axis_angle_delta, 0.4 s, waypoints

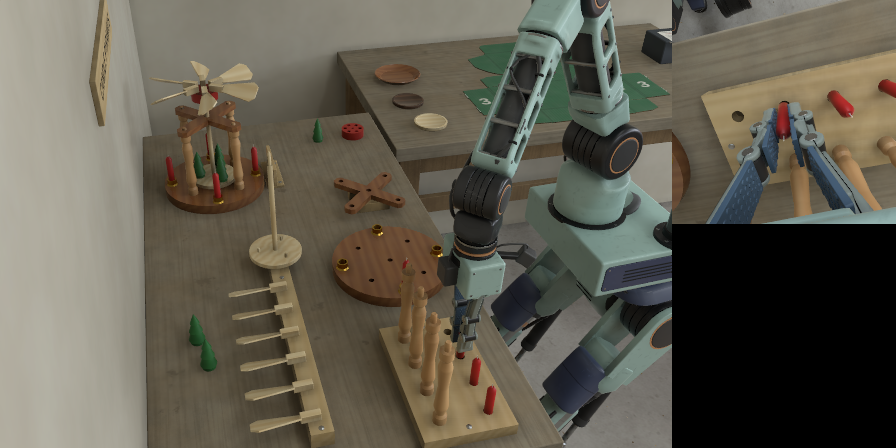R 394 229 68, 1 0 -100, 0 100 0, 13. Base. Camera 823 1000 900, -22 -79 -58, -96 27 -1

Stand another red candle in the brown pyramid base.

position: -1.5 -5.7 4.0; rotation: 0.11 0.70 0.70 0.4; gripper: 0.0
base: 0.0 0.0 0.0
